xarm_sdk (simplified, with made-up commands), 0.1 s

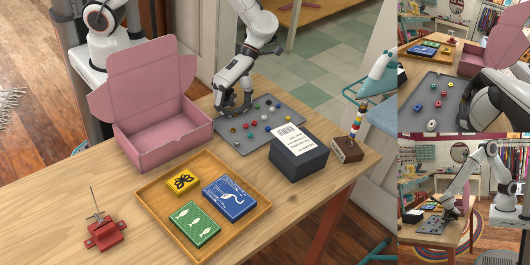R 508 210 5, 33 -7 -94, -22 -98 -1, 2, tips 25 48 155, 26 81 157, 9 62 105, -14 57 94, -30 56 85. Base. Camera 1176 -416 782, -59 42 -68, 58 81 0
arm.set_servo_cartesian([507.6, 210.3, 5.4, -179.6, -20.0, -12.8])
arm.set_gripper_position(10)
arm.move_thumb(24.5, 48.3, 155.0)
arm.move_index(26.1, 80.9, 157.3)
arm.move_middle(8.9, 61.5, 105.4)
arm.move_ring(-13.9, 57.1, 94.2)
arm.move_little(-30.4, 55.6, 85.0)
base.move(0.0, 0.0, 0.0)

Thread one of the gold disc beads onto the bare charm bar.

arm.set_servo_cartesian([507.7, 210.1, 5.3, -179.6, -20.0, -12.8])
arm.set_gripper_position(0)
arm.move_thumb(24.6, 49.9, 154.1)
arm.move_index(26.4, 78.5, 156.4)
arm.move_middle(8.9, 61.6, 103.6)
arm.move_ring(-13.9, 57.1, 91.7)
arm.move_little(-29.9, 55.6, 83.0)
base.move(-0.1, 0.0, 0.0)
